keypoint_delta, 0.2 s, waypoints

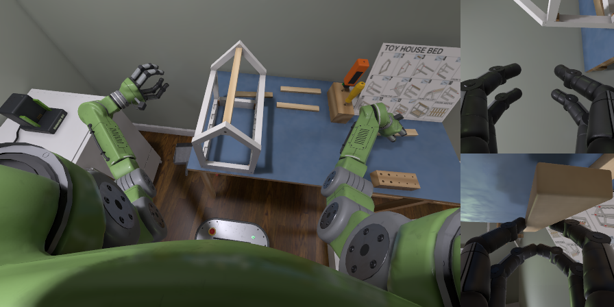R 692 650 428, 82 56 15, -18 0 98, 25, tips 19 -19 147, 18 21 146, -18 4 142, -18 -6 143. L -262 494 558, 74 0 67, 0 100 0, 40, tips 18 28 146, 18 -28 146, -18 -28 147, -18 28 147. Base. Camera 726, 0 90 44, 100 0 0

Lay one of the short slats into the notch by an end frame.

R500477478490502556484501523t500520492i500473489m500487493r500513493 L500500500499504499499495499t500501500i500500500m500500500r500500500 B500500500
